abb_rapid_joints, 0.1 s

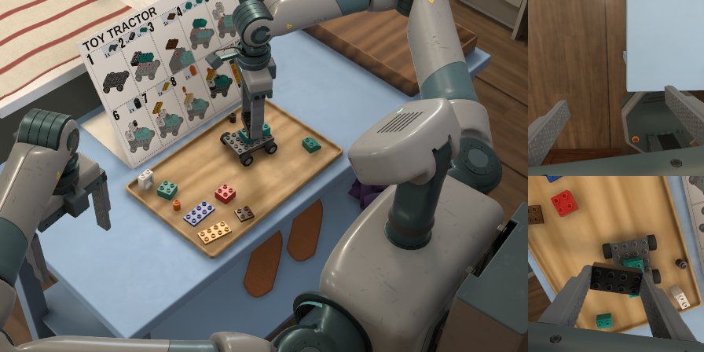R joints 110 51 -107 112 -79 84 5, 556 -281 116, -1 0 -100, 80 -60 -1, 62. L joints 111 49 -87 113 -70 102 -113, 518 251 248, 0 0 -100, 0 -100 0, 128. Torso joints 580. Camera -217 749 1358, 39 -55 -74, -79 -61 3
T_ROB_R: MoveAbsJ [109.8,50.6,-107.3,111.8,-78.8,83.9,5.2], vmax, fine, tool0;
T_ROB_R: g_MoveTo 62.5;
T_ROB_L: MoveAbsJ [111.1,48.6,-86.8,112.8,-69.5,101.8,-113.2], vmax, fine, tool0;
T_ROB_L: g_MoveTo 128.0;
Set_torso [580.5];

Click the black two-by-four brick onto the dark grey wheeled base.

T_ROB_R: MoveAbsJ [106.9,48.2,-106.7,107.5,-80.7,82.7,-6.3], vmax, fine, tool0;
T_ROB_R: g_MoveTo 52.6;
T_ROB_L: MoveAbsJ [111.1,48.7,-86.8,112.9,-69.5,101.8,-113.2], vmax, fine, tool0;
